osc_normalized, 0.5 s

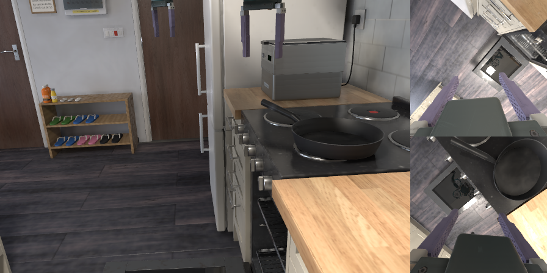R 220 -258 1159, 1 -1 -100, 1 -100 1, 80. L 397 295 1193, 0 0 -100, 0 -100 0, 80. Camera -470 -696 1242, 69 64 -34, 67 -74 -4

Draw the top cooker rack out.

[-0.373, 0.389, 0.007, -0.242, -0.162, 0.189, -0.68, 0.000, 0.000, 0.000, 0.000, 0.000, 0.000, -1.00]
